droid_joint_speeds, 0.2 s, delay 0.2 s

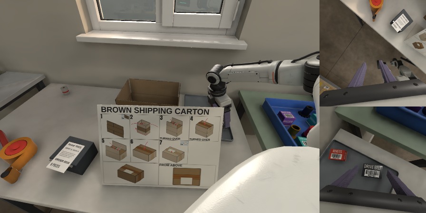R joints 94 77 -118 80 78 -77 -55, 373 -626 57, -16 -30 -94, -89 46 0, 110. L joints 109 60 -81 110 109 -110 -124, 389 280 337, 0 0 -100, 2 -100 0, 49. Torso joints 380. Base. Head -38 40. Camera 137 -52 578, 60 -47 -65, -61 -79 0

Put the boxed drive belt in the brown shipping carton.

[-0.15, -0.09, -0.01, -0.11, 0.04, 0.14, 0.02, 0.14, 0.00, 0.00, 0.00, 0.00, 0.00, 0.00, 0.00, 0.62, 0.000, 0.000, 0.000, 0.00, 0.00, 0.00]
